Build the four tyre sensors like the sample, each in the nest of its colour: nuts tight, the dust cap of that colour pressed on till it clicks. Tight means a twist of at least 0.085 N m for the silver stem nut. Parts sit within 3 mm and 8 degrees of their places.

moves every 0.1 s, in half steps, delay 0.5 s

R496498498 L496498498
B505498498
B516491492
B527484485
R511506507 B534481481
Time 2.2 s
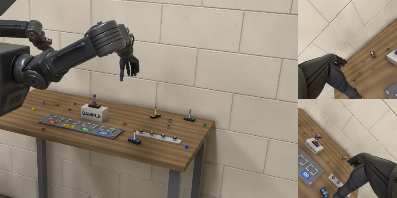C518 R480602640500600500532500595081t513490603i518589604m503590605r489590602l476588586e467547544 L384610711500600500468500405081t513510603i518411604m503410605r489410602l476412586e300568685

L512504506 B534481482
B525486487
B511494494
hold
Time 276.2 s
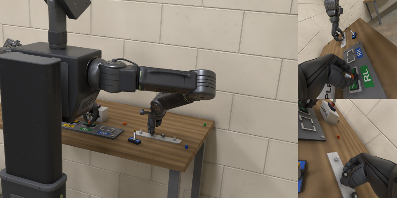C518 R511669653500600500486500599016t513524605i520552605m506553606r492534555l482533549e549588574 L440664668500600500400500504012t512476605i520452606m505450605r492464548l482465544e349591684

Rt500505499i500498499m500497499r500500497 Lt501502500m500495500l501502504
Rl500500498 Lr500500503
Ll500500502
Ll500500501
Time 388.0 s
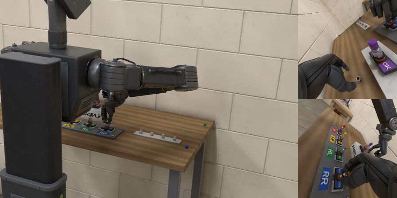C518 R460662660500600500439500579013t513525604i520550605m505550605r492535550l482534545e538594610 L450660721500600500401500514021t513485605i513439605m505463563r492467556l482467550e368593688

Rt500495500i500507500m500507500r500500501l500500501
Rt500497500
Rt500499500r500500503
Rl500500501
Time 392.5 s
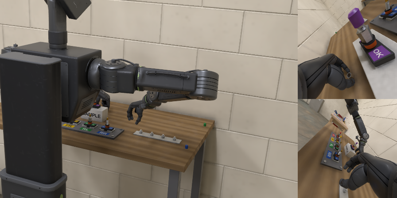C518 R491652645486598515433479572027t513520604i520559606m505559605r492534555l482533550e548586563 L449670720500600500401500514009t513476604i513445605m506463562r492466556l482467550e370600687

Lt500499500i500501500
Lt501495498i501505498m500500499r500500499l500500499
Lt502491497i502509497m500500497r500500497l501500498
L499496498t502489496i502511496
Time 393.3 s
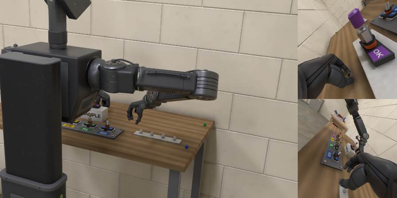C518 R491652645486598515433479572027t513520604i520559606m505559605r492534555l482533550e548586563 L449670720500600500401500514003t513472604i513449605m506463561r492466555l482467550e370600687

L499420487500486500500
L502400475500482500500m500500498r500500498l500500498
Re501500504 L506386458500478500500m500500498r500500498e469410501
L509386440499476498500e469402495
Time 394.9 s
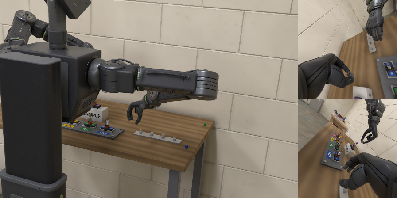C518 R490652645486598515433479572027t513520604i520559606m505559605r492534555l482533550e548586563 L456631684499600501403499477003t513471604i514450605m506462553r492465547l482465543e363559684

L502564472499488498500
L498550486
L496530495
hold
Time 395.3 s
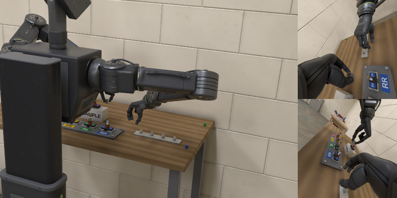C518 R491652645486598515433479572027t513520604i520559606m505559605r492534555l482533550e548586563 L459639665499600500407499463003t513471604i514450605m506462553r492465547l482465543e374562686

hold
hold
hold
hold
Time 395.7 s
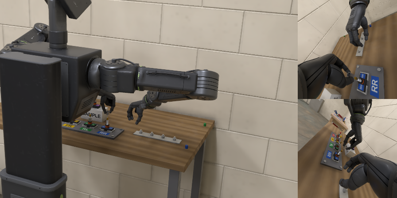C518 R491652645486598515433479572027t513520604i520559606m505559605r492534555l482533550e548586564 L460650660500600500410500457003t513471604i514450605m506462553r492465547l482465543e382574688

Rt512504500i500508500m501504501r500500501
Rt533521494i502530497m501521503r500499513l500499505 L499500498502498499500
Rt542538481i502550485m500548496r497521540l498505523
Rt531550467i501547480m498560483r494564540l490535537
Rt502551462i500532479m498546478r493583516l482563521 L496498498
Rt491534473i500514488r496569487l485563499
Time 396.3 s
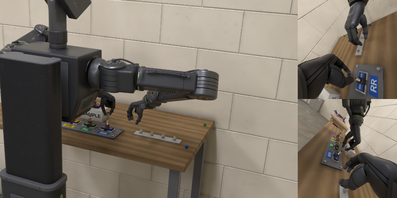C518 R491652645486598515433479572027t515520604i520561606m505560606r492534556l482533550e548586563 L460651660500600500410500457003t513471604i514450605m506462553r492465547l482465543e382574688

Rt492515488i500504496m499505495r500526487l495535489
Rt496503499i501497504m500493506r501505495l500508495
Rt497494508i501490510m500456519r502477513l501494504
Rt490488513i502481515m501418501r504435507l507463510
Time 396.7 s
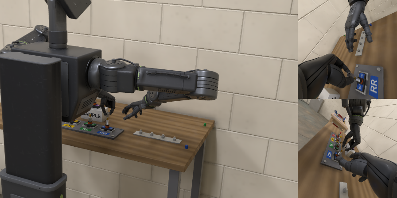C518 R491652645486598515433479572035t559570575i522614588m504620594r486588602l469562589e548586563 L461651660500600500410500456003t513471604i514450605m506462553r492465547l482465543e382575688

Rt482483513i502482513m501419461r505418474l514438490 Lt502489497r499499500
Rt483486508i501485508m500451451r504440453l514444466
Rt487493502i500491504r502479455l512472462
Rt495497501l505496475
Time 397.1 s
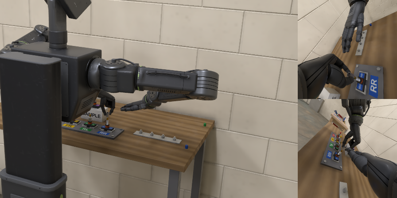C518 R491652645486598515433479572022t550585564i523617586m504621593r486615588l465597578e548586563 L460651660500600500410500456003t513471604i514450605m506462553r492465547l482465543e382574688

Rt498498502i500498501m500500495l501500493
R496500501t500498502m500501496r500500498l500500496 L497500500
R485508505t500498500r500500499 L497506500
R474518509 L497512500
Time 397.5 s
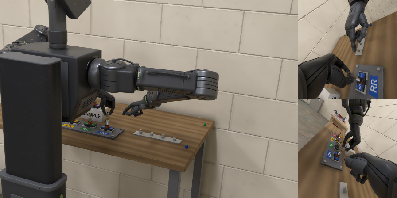C518 R491652645486598515433479572000t529568578i524595601m505533560r491530557l481531555e548586563 L460651660500600500410500456003t514471604i514450605m506462553r491464547l482465543e382574688

R459530514 L497518500
R448540519 L497520500
R440550523 L497520500
R442556521 L497520500
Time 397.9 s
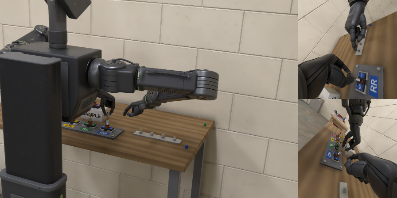C518 R490652645486598515433479572000t528566580i524593602m505534554r492531550l481531546e548586564 L460651660500600500410500456003t514471604i514450605m506462553r491464547l482465543e382575688

R452556515 L497522497
R465552509 L497522497
R480542504 L497522497
R490534501 L497522497
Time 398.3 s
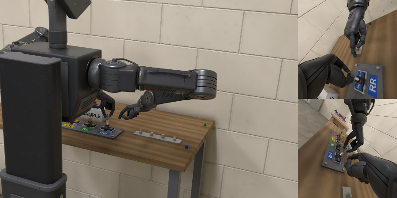C518 R484657647486598515433480572000t528565579i524593602m505534554r492532549l481531546e549587571 L460654660500600500410500456003t514471604i514450605m506462553r491464547l482465543e382577688

R497524500 L497514500e503506500
R499518498 L497508500
hold
Ri500499500
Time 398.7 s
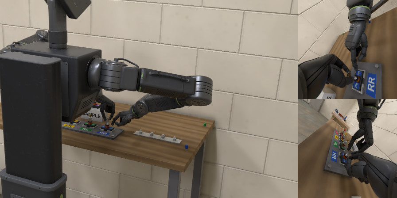C518 R477667650486598515433479572000t528565579i524593602m505534554r492532549l481531546e547597581 L460658660500600500410500456003t514471604i514450605m506462553r491464547l482465543e382581688

hold
Ri500498501
Ri500496501
hold
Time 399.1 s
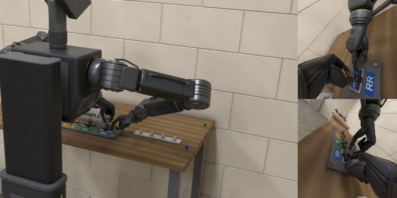C518 R476670650485598516434478572000t528565579i524594601m505534554r492532549l481531546e547600581 L460660660500600500410500456003t514471604i514450605m506462553r491464547l482465543e383582688

Ri500495501 Lt501494498i501506498m500500501r500500501l500500501
Ri500496502 Lt500504500i500496500m500500502
Lt500505500i500495500r500501502l500501502
Ri500497502 Lm500500502r500501502
Ri499495502 Lt501502500i499498500m500500502
Ri499494502 Lr500500502l501500501
R497504500 Lt501499500i499502500m500500502l501500501
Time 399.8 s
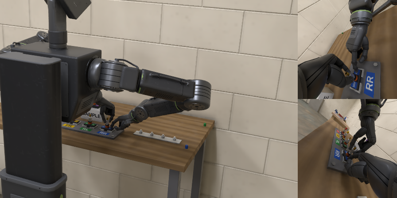C518 R476671650485598516434478571000t528565579i524594601m505534554r492532549l481531546e547600581 L460660660500600500410500456004t514472604i514449605m506462554r491464548l482465544e383582688

Ri500494502 Lt501494499i501506499
Lt501487497i502513497l500500501
Ri500494502 Lt500484496i502516496r500500501
Lt497486497i502514496m500500501
Lt497487496
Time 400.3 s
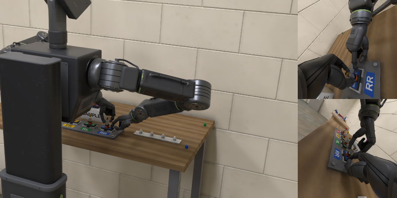C518 R476671650485598516434478571000t528565579i524594601m505534554r492532549l481531546e547600581 L460660660500600500410500456010t514476604i513445605m506462556r491465551l482466546e383582688

Lt498486496i503514495
Ri500494503 Lt498485495
hold
Ri499493503 Lt500484495i503515494
Ri500494502 Lt501484496l501500501
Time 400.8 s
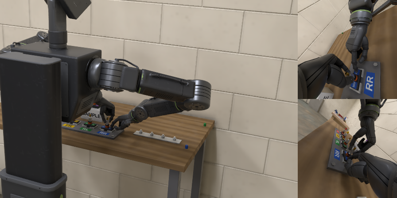C518 R476671650485597516434478571000t528565579i524593601m505534554r492532549l481531546e547600581 L460660660500600500410500456003t513471605i513450605m506462558r491465552l482466547e383582688

Ri500495502 Li501515495
Ri500495502 Lt503484496
Lt497499500i501501500
Lt496501500i504498500
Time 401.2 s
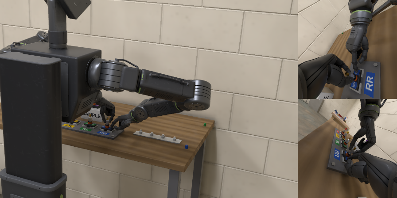C518 R476670650484597516434478571000t528565579i524593602m505534554r492532549l481531546e547600581 L460660660500600500410500456002t511471605i515450605m506462558r491465552l482466547e383582688

Lt496502500i504497500
Ri500495501 Lt500504500i501496500
Lt505506500i495494500
Ri500494501 Lt510506500i490495500
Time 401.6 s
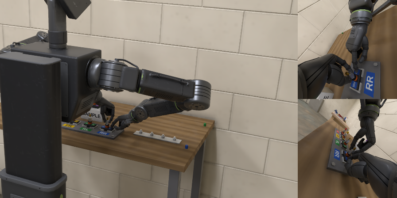C518 R476670650484597516434478571000t528565579i524593602m505534554r492532549l481531546e547600581 L460660660500600500410500456000t506468604i521453605m506462558r491465552l482466548e383582688

Ri499493502 Lt511504500i490497500
Ri499492502 Lt507498499i493502499
Lt503490498i498510498
Ri499492502 Lt501484496i501515496
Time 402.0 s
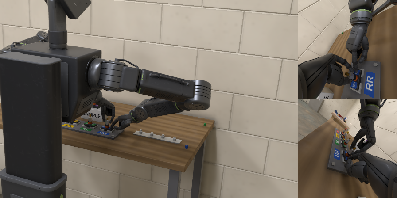C518 R476670650484597516434478571000t528565579i524593602m505534554r492532549l481531546e547600581 L460660660500600500410500456003t503471605i524449605m506462558r491465552l482466548e383582688

Ri499492503 Lt498486496i503515495
hold
Lt498486496i503514495
Ri500492503
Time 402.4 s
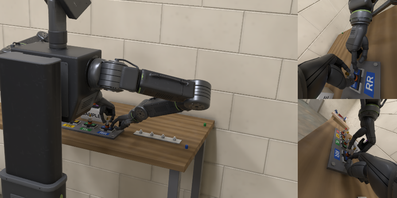C518 R476671650485597516434478571000t528565579i524593601m505534554r492532549l481531546e547600581 L460660660500600500410500456007t514474604i513447605m506462558r491465552l482466548e383582688

Lt500485496i502514495
Lt501484496i502515495
hold
Lt502484496
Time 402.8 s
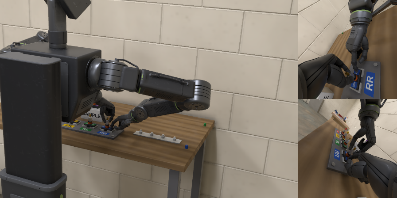C518 R476670650484597516434478571000t528565579i524592601m505534554r492532549l481531546e547600581 L460660660500600500410500456003t512471604i514450605m506462558r491465552l482466548e383582688

hold
Lt498498500i503502500
Lt496500500i505500500
Lt495501499i506499499
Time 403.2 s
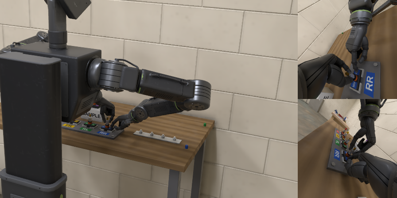C518 R476670650484597516434478571000t528565579i524592602m505534554r492532549l481531546e547600581 L460660660500600500410500456001t509470605i518450605m506462558r491465552l482466548e383582688

Lt497502499i502498499
Lt503505500i497495500
Lt509506500i492494500
Lt511505500i489496500
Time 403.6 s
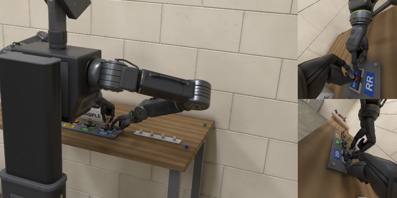C518 R476670650484597516434478571000t528565579i524592602m505534554r492532549l481531546e547600581 L460660660500600500410500456000t506469605i521451606m506462558r491465552l482466548e383582688

Lt509501500i492500500
Ri499492503 Lt505494499i497507499
Lt502487497i501514497
Lt500484496i502516496
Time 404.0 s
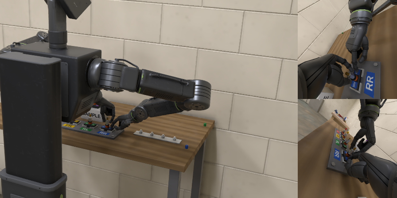C518 R476670650484597516434478571000t528565579i524592602m505534554r492532549l481531546e547600581 L460660660500600500410500456004t504472604i522448605m506462558r491465552l482466548e383582688

Lt497486496i502515495
Lt497486496i503514495
Ri499493502 Li503514494
Lt499485495i503515494
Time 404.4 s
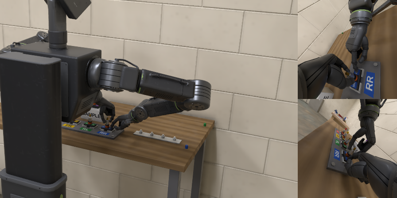C518 R476670650484597516434478571000t528565579i524592602m505534554r492532549l481531546e547600581 L460660660500600500410500456007t514474604i513447605m506462558r491465552l482466548e383582688

Lt501484495
Ri500492502 Li502514495
Lt502483496i502514495
hold
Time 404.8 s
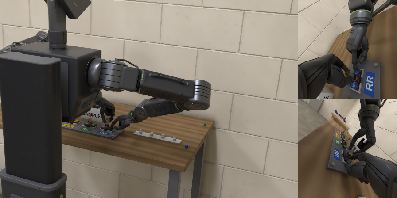C518 R476670650484597516434477571000t528565579i524592602m505534554r492532549l481531546e547600581 L460660660500600500410500456003t512471605i513449605m506462558r491465552l482466548e383582688

Li500515495
Ri499492503 Lt496499500i504502500
Lt495501500i506499500
Lt496502500
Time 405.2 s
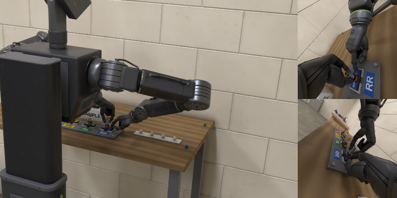C518 R476670650484597516434478571000t528565579i524592602m505534554r492532549l481531546e547600581 L460660660500600500410500456002t509470604i517450605m506462558r491465552l482466548e383582688

Lt501504499i500496499
Lt506506500i493494500
Lt510506500i489495500
Lt510503500i491498500
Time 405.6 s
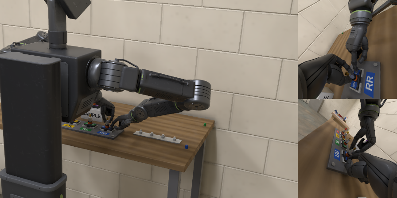C518 R476670650484597516434478571000t528565579i524592602m505534554r492532549l481531546e547600581 L460660660500600500410500456000t505469605i522452605m506462558r491465552l482466548e383582688

Lt506497499i495504499
Lt503489497i500511497
Lt501484496i502515496
Lt498485496i502515496
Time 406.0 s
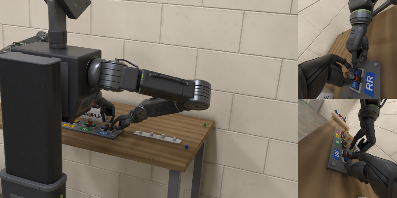C518 R476670650484597516434478571000t528565579i524592602m505534554r492532549l481531546e547600581 L460660660500600500410500456004t505472604i522448605m506462558r491465552l482466548e383582688

hold
Li502514495
Lt499485495i503515494
hold
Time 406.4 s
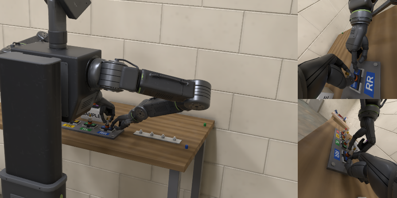C518 R476670650484597516434478571000t528565579i524592602m505534554r492532549l481531546e547600581 L460660660500600500410500456004t514472604i513449604m506462558r491465552l482466548e383582688

Ri500492503 Lt500484496i503515495
Lt501484496
Lt502483496
Ri500492502 Lt504484496
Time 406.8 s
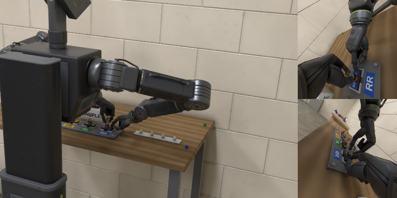C518 R476670650484597516434478571000t528565579i524592602m505534554r492532549l481531546e547600581 L460660660500600500410500456003t512471604i514450605m506462558r491465552l482466548e383582688

Ri500493502 Lt498498500i503502500
Lt496500500i505500500
Ri500492502 Lt495501499i505499499
Lt499503499i502497499
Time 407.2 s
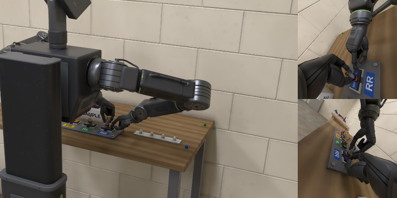C518 R476670650484597516434477571000t528565579i524593602m505534554r492532549l481531546e547600581 L460660660500600500410500456000t507470605i518451605m506462558r491465552l482466548e383582688

Ri499492502 Lt504505500i496495500
Lt509506500i491494500
Ri499492503 Lt511505500i490496500
Ri499491503 Lt508500499i493501499
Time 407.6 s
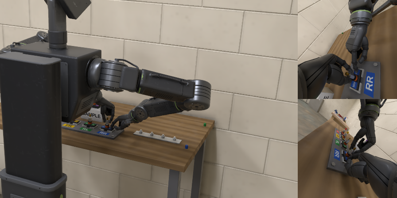C518 R476670650484597516434478571000t528565579i524592602m505534554r492532549l481531546e547600581 L460660660500600500410500456000t505469605i522451606m506462558r491465552l482466548e383582688

Lt504492498i498508498
Ri499492503 Lt501485497i501515497
Lt501484496i502516496
Lt498486496
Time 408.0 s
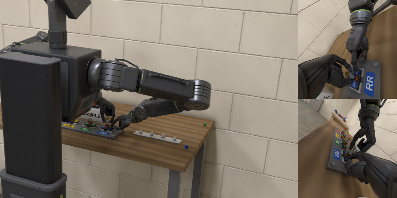C518 R476670650484597516434478571000t528565579i524592602m505534554r492532549l481531546e547600581 L460660660500600500410500456007t509474604i518446605m506462558r491465552l482466548e383582688

Lt498486496i503515495
hold
Lt499485495
Lt501484495i503515494
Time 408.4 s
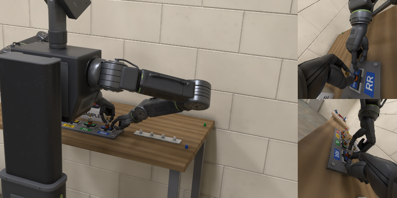C518 R476670650484597516434478571000t528565579i524592602m505534554r492532549l481531546e547600581 L460660660500600500410500456004t514472604i513448605m506462558r491465552l482466548e383582688

Lt501484496
Ri500492502 Lt502483496
Li499514495
Li498514495
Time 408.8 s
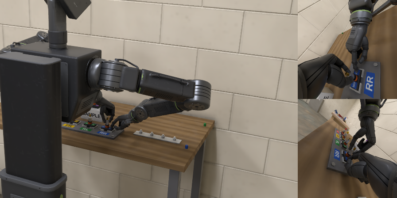C518 R476670650484597516434477571000t528565579i524592602m505534554r492532549l481531546e547600581 L460660660500600500410500456003t511471604i515450605m506462558r491465552l482466548e383582688

Lt497500500i503500500
Lt496503500i504498500
Lt497504500i503496500
Lt502505500i498495500
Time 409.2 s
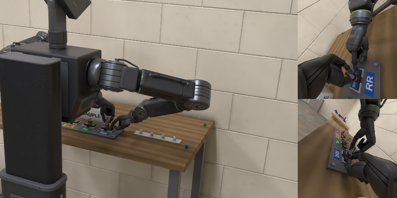C518 R476670650484597516434477571000t528565579i524592602m505534554r492532549l481531546e547600581 L460660660500600500410500456000t507469604i520452605m506462558r491465552l482466548e383582688

Lt508506500i493494500
Lt511505500i489495500
Ri499492503 Lt510502500i492499500
Lt505495499i496505499
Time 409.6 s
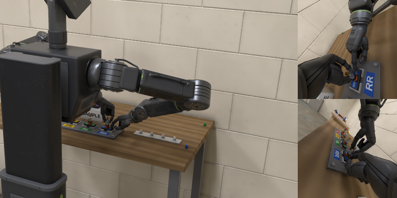C518 R476670650484597516434478571000t528565579i524592602m505534554r492532549l481531546e547600581 L460660660500600500410500456000t503468604i523452605m506462558r491465552l482466548e383582688

Lt502488497i500513497
Lt501484496i502516496
Lt497486496i502515495
Li503514495
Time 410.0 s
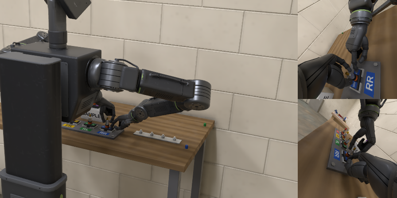C518 R476670650484597516434478571000t528565579i524592602m505534554r492532549l481531546e547600581 L460660660500600500410500456009t511475604i516445605m506462558r491465552l482466548e383582688

Lt498486496
Lt499485496i503514495
hold
Lt501484496i502515495
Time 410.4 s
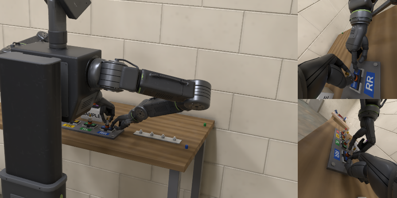C518 R476670650484597516434478571000t528565579i524592602m505534554r492532549l481531546e547600581 L460660660500600500410500456003t514471604i513449605m506462558r491465552l482466548e383582688

Ri499492502
Lt502484496i501515495
Lt504484496
Lt497498499i503501499
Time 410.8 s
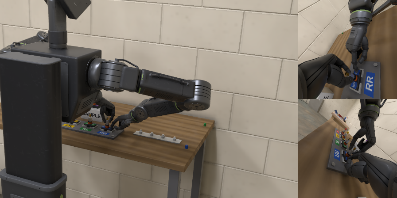C518 R476670650484597516434478571000t528565579i524592602m505534554r492532549l481531546e547600581 L460660660500600500410500456002t510471605i515450605m506462558r491465552l482466548e383582688

Lt495501499i504499499
Lt495502500i504498500
Ri500492503 Lt500504500i501497500
Lt506506500i495495500
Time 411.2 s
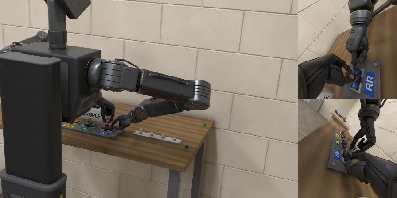C518 R476670650484597516434478571000t528565579i524592602m505534554r492532549l481531546e547600581 L460660660500600500410500456000t507469605i520452606m506462558r491465552l482466548e383582688

Lt511506500i491495500
Lt511504500i490496500
Lt507498499i494502499
Lt503490498i498509498
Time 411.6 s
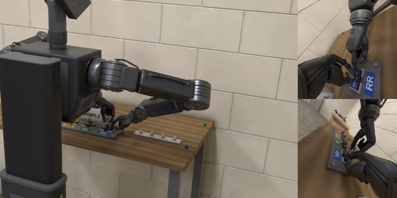C518 R476670650484597516434478571000t528565579i524592602m505534554r492532549l481531546e547600581 L460660660500600500410500456000t502469604i524451605m506462558r491465552l482466548e383582688

Lt501485496i502515496
Lt497486497i502515496
Lt497486496
Li502514495
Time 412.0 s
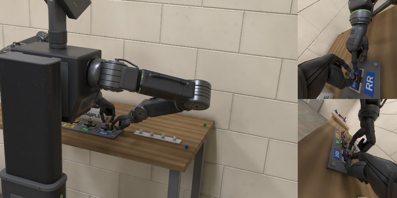C518 R476670650484597516434478571000t528565579i524592602m505534554r492532549l481531546e547600581 L460660660500600500410500456009t512475605i516445605m506462558r491465552l482466548e383582688

Ri499492502 Lt499485496i503514495
Lt500485495
Lt500484496i503515495
hold
